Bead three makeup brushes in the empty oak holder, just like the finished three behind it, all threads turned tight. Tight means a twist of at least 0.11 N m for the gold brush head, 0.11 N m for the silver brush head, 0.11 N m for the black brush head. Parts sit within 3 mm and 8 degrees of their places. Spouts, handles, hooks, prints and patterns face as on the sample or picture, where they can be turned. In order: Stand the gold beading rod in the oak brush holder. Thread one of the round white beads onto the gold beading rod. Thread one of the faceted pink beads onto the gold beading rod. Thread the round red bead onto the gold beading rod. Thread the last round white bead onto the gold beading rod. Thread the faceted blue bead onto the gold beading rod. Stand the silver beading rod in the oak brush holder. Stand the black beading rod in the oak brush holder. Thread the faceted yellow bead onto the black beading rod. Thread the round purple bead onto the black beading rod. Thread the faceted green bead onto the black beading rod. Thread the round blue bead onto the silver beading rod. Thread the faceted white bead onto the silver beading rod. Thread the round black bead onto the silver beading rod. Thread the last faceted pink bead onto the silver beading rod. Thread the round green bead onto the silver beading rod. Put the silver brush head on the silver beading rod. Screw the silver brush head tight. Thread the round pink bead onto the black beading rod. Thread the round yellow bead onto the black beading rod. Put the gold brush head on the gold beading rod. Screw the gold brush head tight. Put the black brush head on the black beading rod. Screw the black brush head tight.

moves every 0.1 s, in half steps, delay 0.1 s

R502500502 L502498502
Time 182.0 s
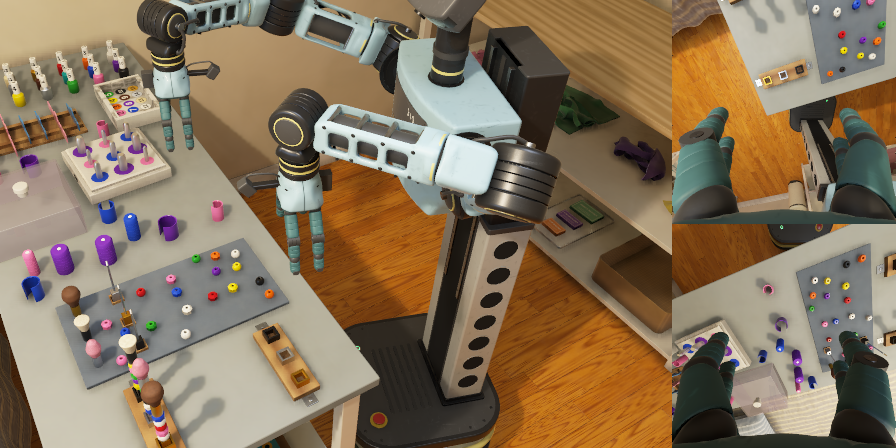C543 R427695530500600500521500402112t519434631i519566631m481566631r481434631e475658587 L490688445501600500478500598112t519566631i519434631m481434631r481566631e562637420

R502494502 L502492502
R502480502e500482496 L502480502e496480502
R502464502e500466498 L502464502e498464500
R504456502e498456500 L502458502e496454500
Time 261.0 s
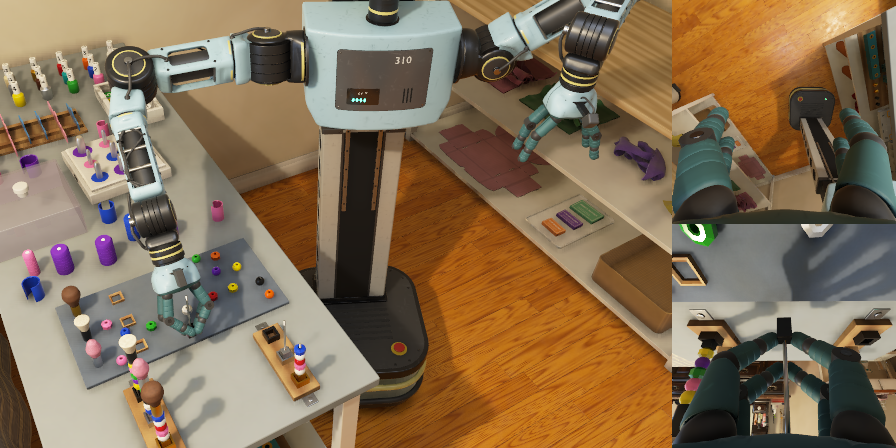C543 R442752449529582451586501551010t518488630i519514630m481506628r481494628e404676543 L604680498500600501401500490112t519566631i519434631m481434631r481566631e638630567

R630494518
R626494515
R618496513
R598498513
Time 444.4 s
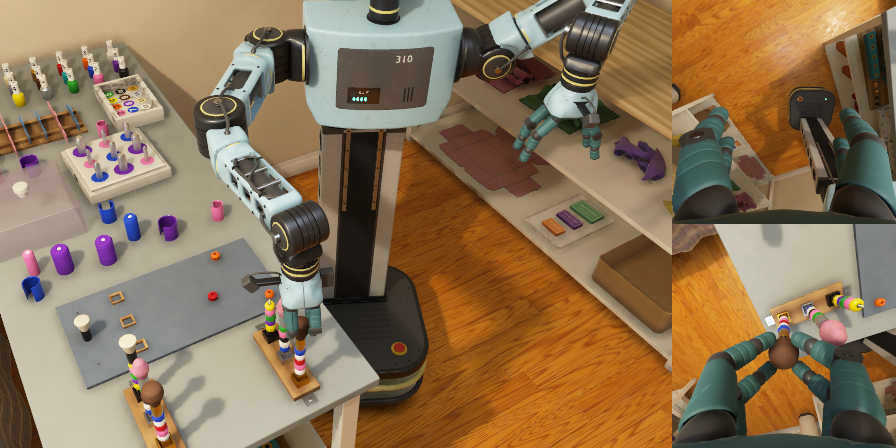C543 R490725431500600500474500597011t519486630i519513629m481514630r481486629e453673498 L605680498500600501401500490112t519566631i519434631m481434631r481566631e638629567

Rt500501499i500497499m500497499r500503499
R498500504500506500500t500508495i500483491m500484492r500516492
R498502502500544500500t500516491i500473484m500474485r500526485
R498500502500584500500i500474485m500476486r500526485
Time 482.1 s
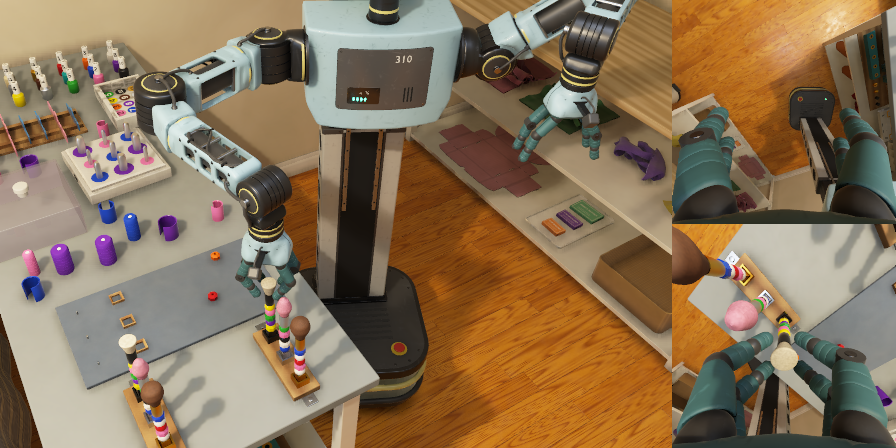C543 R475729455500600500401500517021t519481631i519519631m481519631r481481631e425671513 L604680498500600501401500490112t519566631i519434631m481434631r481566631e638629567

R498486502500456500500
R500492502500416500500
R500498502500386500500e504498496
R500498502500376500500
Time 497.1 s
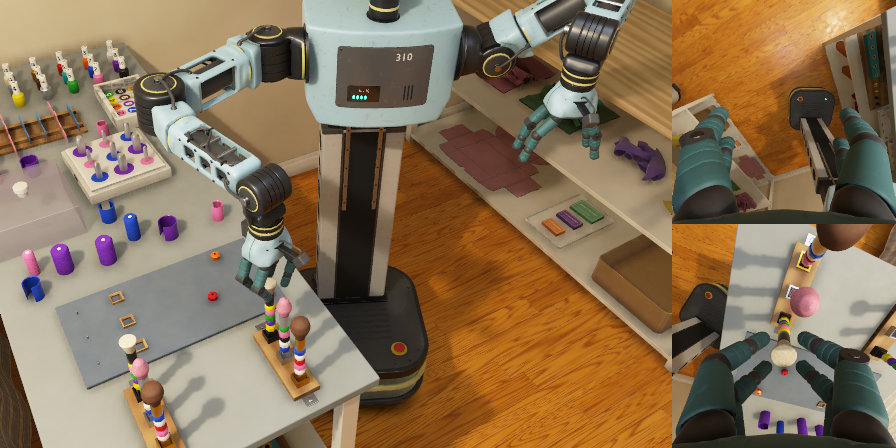C543 R475727455500600501445500416030t519477631i519523631m481523631r481477631e425671513 L604680498500600501401500490112t519566631i519434631m481434631r481566631e638628567

R498498502500384500500
R490498500500420500500r500499500
R480498499500460500500
R476498499
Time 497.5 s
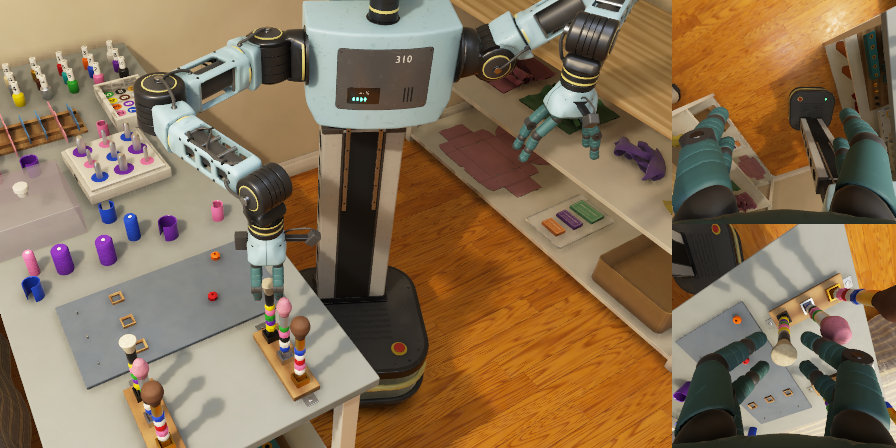C543 R475727455499600500511500401034t519475631i519525631m481526631r481475631e425671513 L604680498500600501400500490112t519566631i519434631m481434631r481566631e638629567

R476498497
R482500500
hold
hold
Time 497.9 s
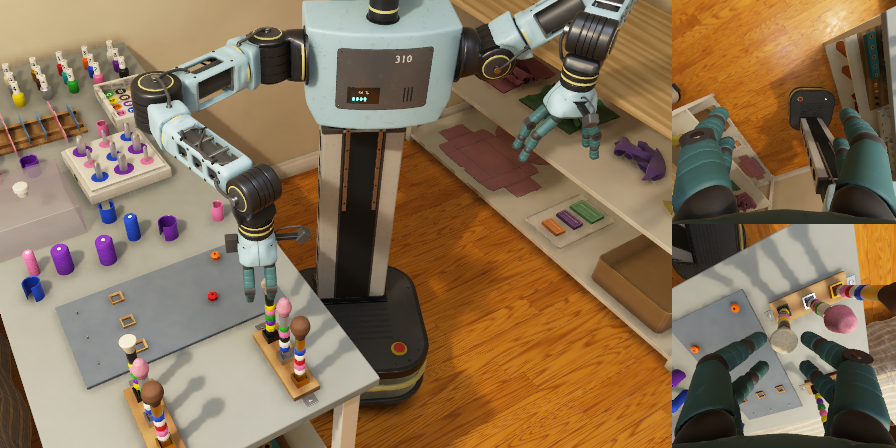C543 R471727455500600500516500401034t519475631i519525631m481526631r481474631e423671514 L604680498500600501401500490112t519566631i519434631m481434631r481566631e638629567

R500498502t500505500i500495500m500494500r500505500
hold
Rt500505500i500495500m500494500r500505500
R500500502t500505500i500495500m500494500r500505500
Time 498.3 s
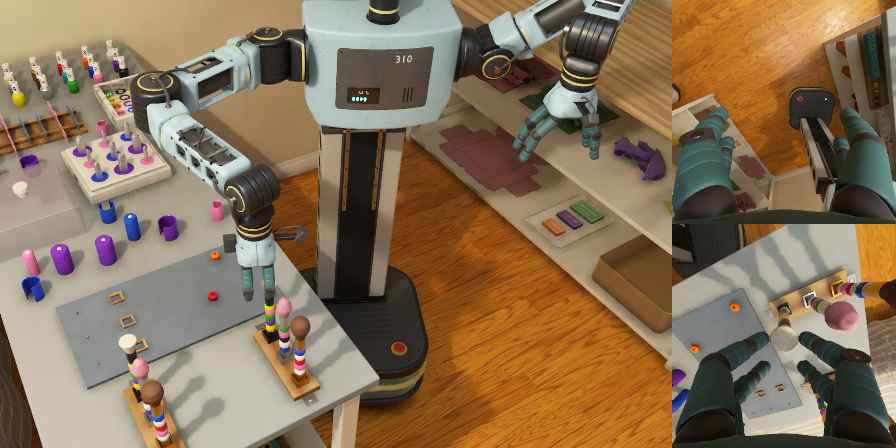C543 R470727455499600500516500401028t519478631i519522631m481522631r481478631e423672515 L604680498500600501401500490112t519566631i519434631m481434631r481566631e638629567

Rt500501500i500499500m500494500r500505500
Rm500494500r500505500
Rt500499500m500494500r500505500
Rm500494500r500505500
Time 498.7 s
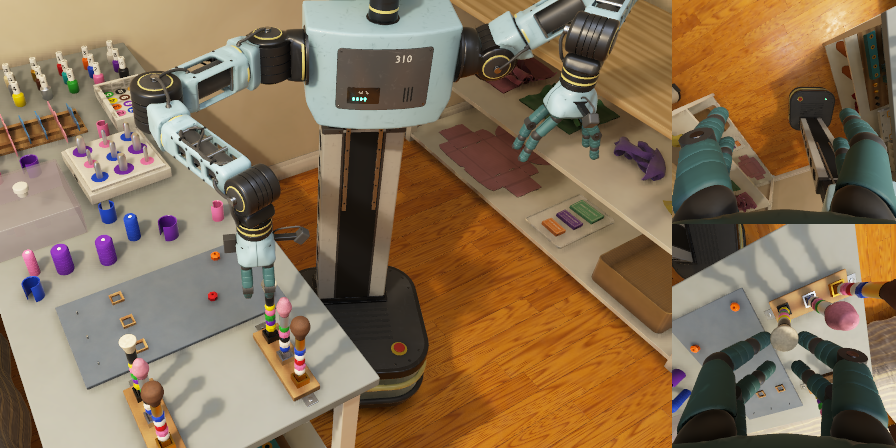C543 R471728455499600500516500401025t519480631i519521631m481515631r481483631e423672515 L604680498500600501401500490112t519566631i519434631m481434631r481566631e638629567

Rm500494500r500505500
Rm500494500r500505500
Rm500494500r500505500
Rr500505500
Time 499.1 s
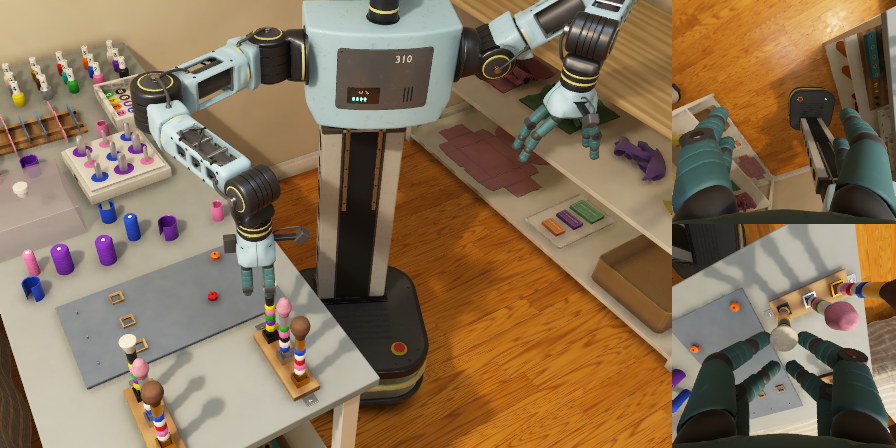C543 R471728455499600500516500401026t519479631i519521631m481508632r481489631e423672514 L604680498500600501401500490112t519566631i519434631m481434631r481566631e638629567

Rr500505500
Rt500506498i500491497m500491496r500507497
Rt500518493i500474489m500475485r500523486
Rt500526487i500462478m500464472r500534474
Rm500465472
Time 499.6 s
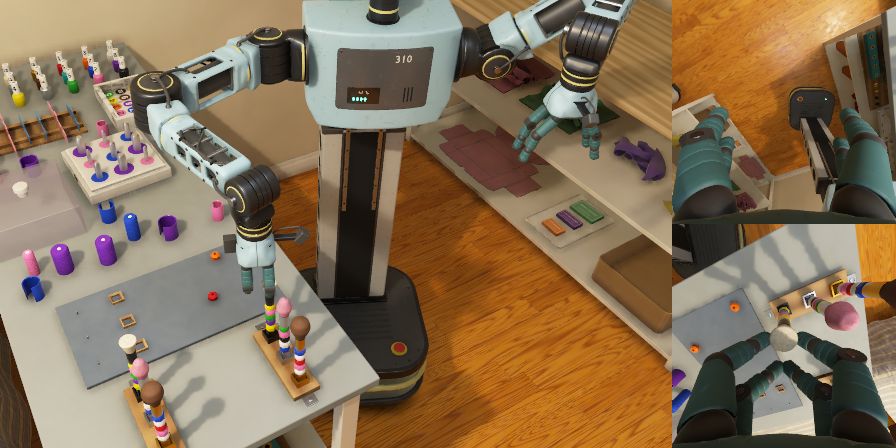C543 R471728455499600500516500401021t519481631i519519631m481504631r481493631e423672514 L604680498500600501401500490112t519566631i519434631m481434631r481566631e638629567

Rt500525488i500463478m500465471r500534474
R500500502i500462477m500464471
Rt500525488i500461476m500464470r500535473
Rt500525487i500461475m500463469r500535472
R500500502t500526487i500460474m500463468r500536471
R500500502500502500500m500462467r500536470
R500500506500516500500t500527486i500459473r500537469
R500500508500530500500
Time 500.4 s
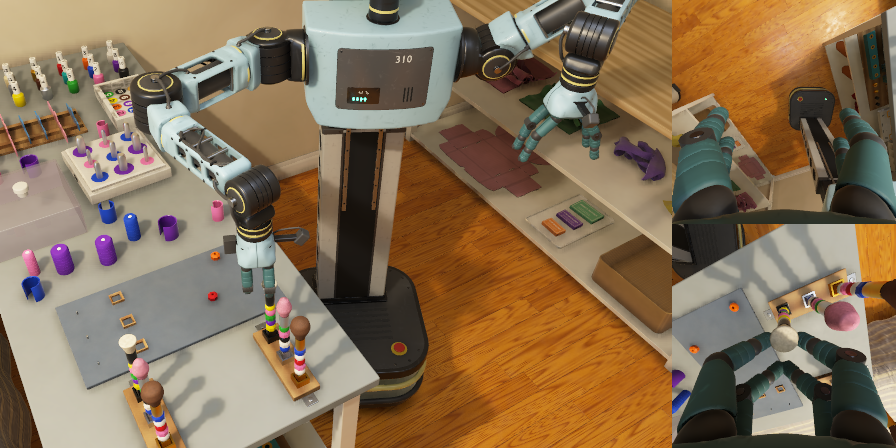C543 R471728455499600500515500401019t519483630i519518630m481503631r481494630e423672514 L604680498500600501401500490112t519566631i519434631m481434631r481566631e638629567

R500498510500540500500
R500498510500544500500
R500498510500546500500
R502498510500546500500e500494500
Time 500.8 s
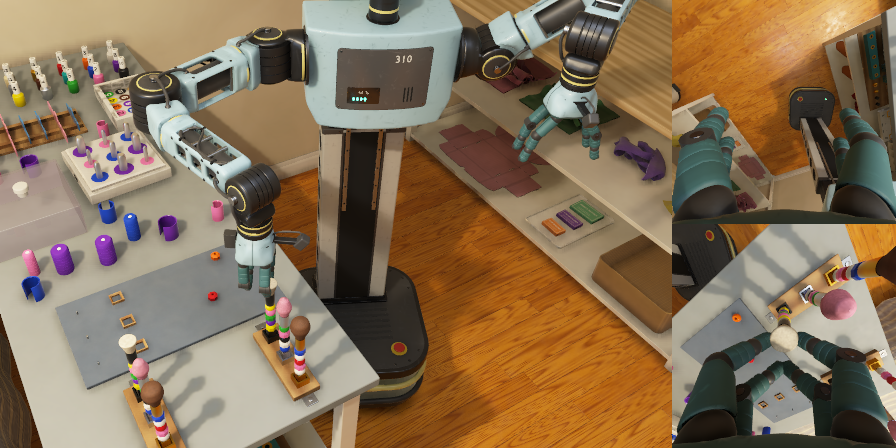C543 R471728456499600500490500400019t519483630i519518630m481503631r481494630e422672515 L604680498500600501401500490112t519566631i519434631m481434631r481566631e638629567

R502498510500546500500e500494500
R502498508500546500500e500496500
R502498510500546500500e500500500
R504498510500546500500e500500500
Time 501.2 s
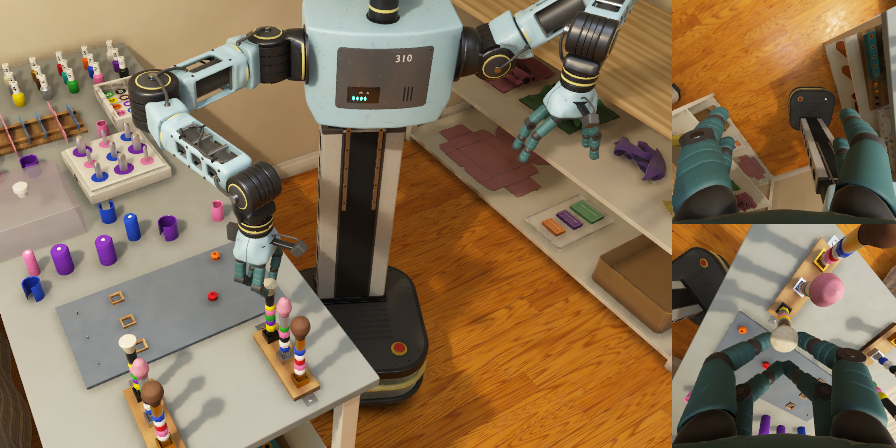C543 R471728457499600500462500407019t519483630i519518630m481503631r481494630e422671516 L604680498500600501401500490112t519566631i519434631m481434631r481566631e638629567

R504498508500546500500e502498498
R504498508500546498500
R504498508500546498500
R506498508500546500500
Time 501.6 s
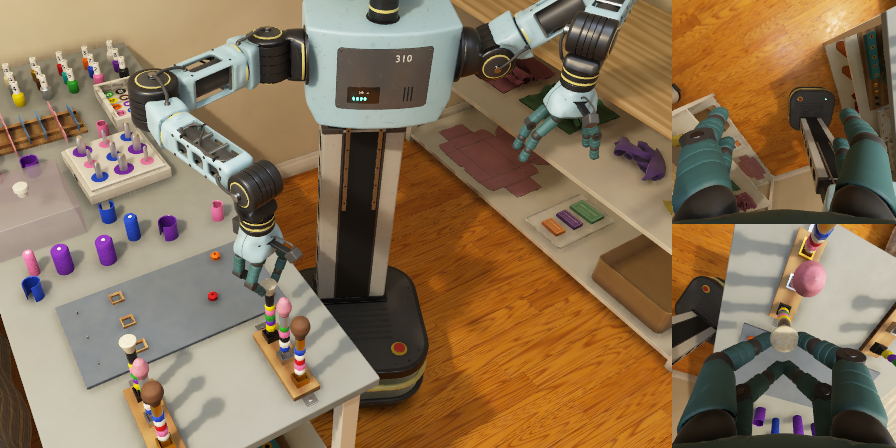C543 R471728458500600501438500422019t518483630i519518630m481503631r481494630e421671516 L604680498500600501401500490112t519566631i519434631m481434631r481566631e638629567

R506498508500546500500
R506498506500546500500
R506498506500546500500
R506498506500546500500
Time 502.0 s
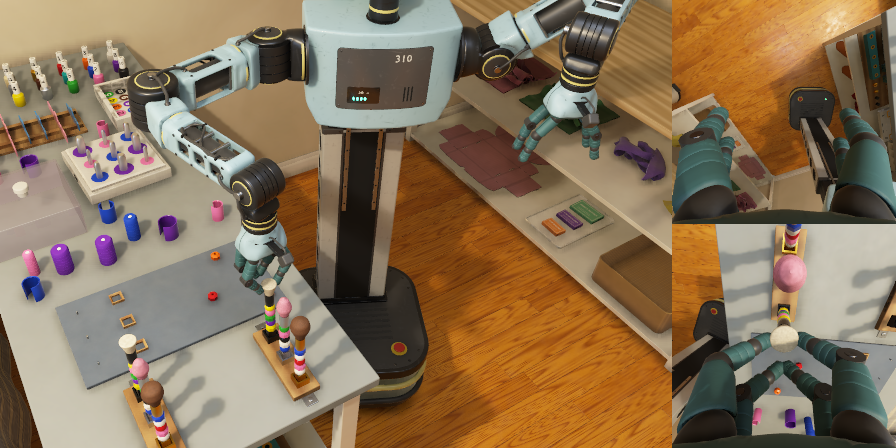C543 R472728459500600501418500443019t518483630i519518630m481503631r481494630e421671516 L604680498500600501401500490112t519566631i519434631m481434631r481566631e638629567

R508498506500546500500
R508498506500546500500
R508498504500546500500e504496496
R508498504500546500500e504496496
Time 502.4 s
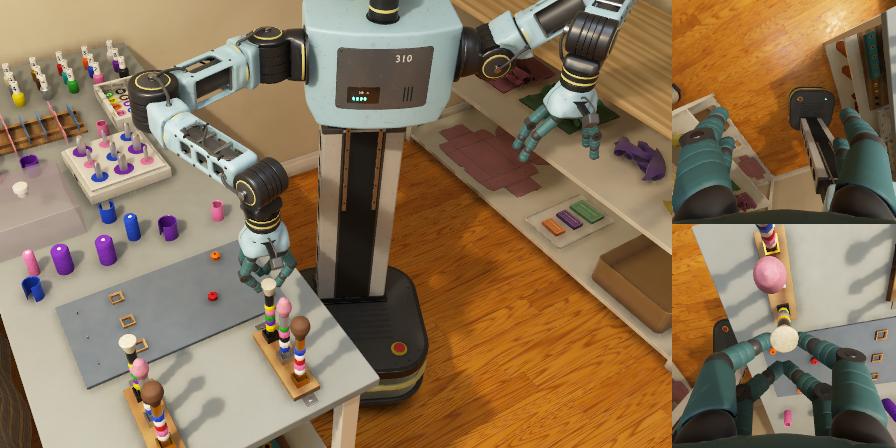C543 R474728460500600501405500468019t518483630i519518630m481503631r481494630e422672516 L604680498500600501401500490112t519566631i519434631m481434631r481566631e638629567

R508498504498546500500e504496496
R506500502498546500500e504500496
R506498502500546498500
R506498502500546498500
